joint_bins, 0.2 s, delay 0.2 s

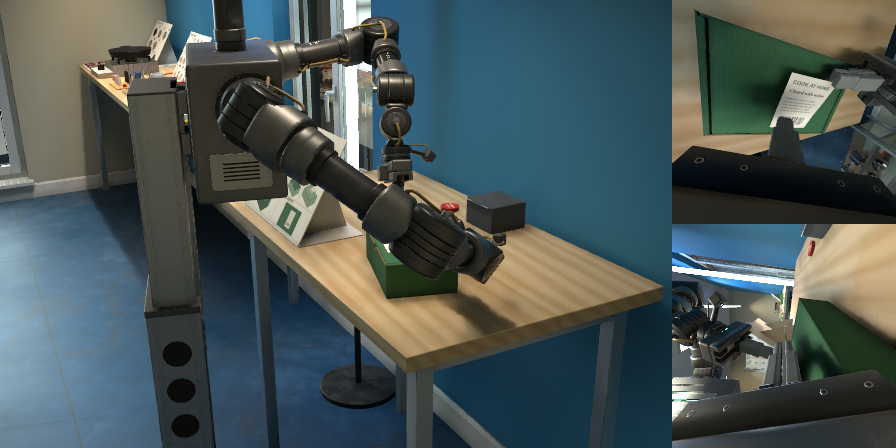R joints 55 39 -91 89 -8 43 -60, 477 -55 123, -11 99 -6, 34 -2 -94, 0. L joints 99 16 -112 119 -49 -3 8, 409 26 145, -4 -34 -94, -3 -94 34, 0. Torso joints 848. Base. Camera -18 -1619 739, 16 93 -34, 98 -18 -3

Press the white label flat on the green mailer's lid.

128 128 128 128 128 128 128 0 121 126 125 123 130 123 123 0 128 128 128 128
